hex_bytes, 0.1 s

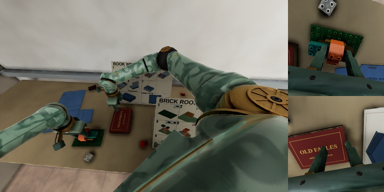R -171 510 359, 0 100 0, -1 0 100, 42. L -326 509 176, 0 100 1, -100 0 -1, 42. Base. Head -41 49. Camera 594, 0 75 66, 100 0 0

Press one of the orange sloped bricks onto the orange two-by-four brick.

7F68037FC80180080E9D88048037F78008008009D8800800800800800
